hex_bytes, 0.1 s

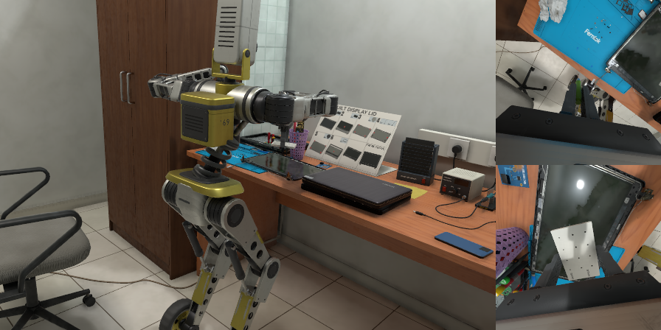R 185 451 1863, -2 100 3, -28 2 -96, 64. L -114 355 1931, 0 100 0, 92 0 -40, 10. Base. Camera 1320, 1 29 96, 100 -4 0

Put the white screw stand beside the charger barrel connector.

8027FF7B28008008007CA800800800800800800FF8800800800
